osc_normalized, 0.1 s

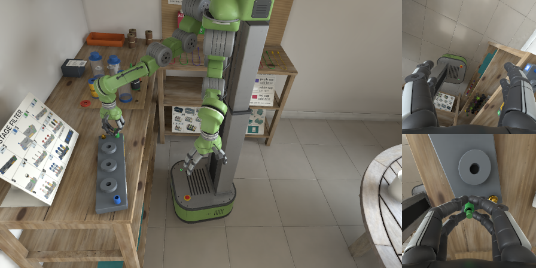R 535 132 92, 1 3 -100, 97 -26 0, 0, tips 18 -7 146, 18 6 146, -18 13 147, -18 -13 147. L 180 511 221, 0 0 -100, 98 20 0, 126, tips 18 74 147, 18 -74 147, -18 -74 147, -18 74 147. Base. Camera 394 1113 965, -22 -70 -68, -97 22 8

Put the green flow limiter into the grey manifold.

[-0.001, -0.004, 0.000, 0.000, 0.000, 0.000, 1.00, 0.000, 0.000, 0.000, 0.000, 0.000, 0.000, 0.000, 0.000, 0.000, 0.000, 0.000, 0.000, 0.000, 0.000, 0.000, 0.000, 0.000, 0.000, -1.00, 0.000, 0.000, 0.000, 0.000, 0.000, 0.000, 0.000, 0.000, 0.000, 0.000, 0.000, 0.000, 0.000, 0.000, 0.000]
